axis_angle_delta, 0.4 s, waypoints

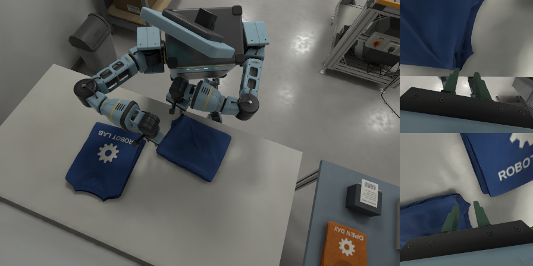R 443 -278 98, -5 -7 -100, -59 -80 9, 33. L 276 -144 100, -6 -6 -100, -60 -79 9, 33. Base. Camera 906 -141 1159, -42 8 -91, 11 99 4

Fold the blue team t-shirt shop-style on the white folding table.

right position: 0.2 0.0 1.1; rotation: -0.92 0.39 0.00 0.7
left position: 0.1 0.0 1.0; rotation: -0.56 0.83 0.00 0.3
base: 0.0 0.0 0.0
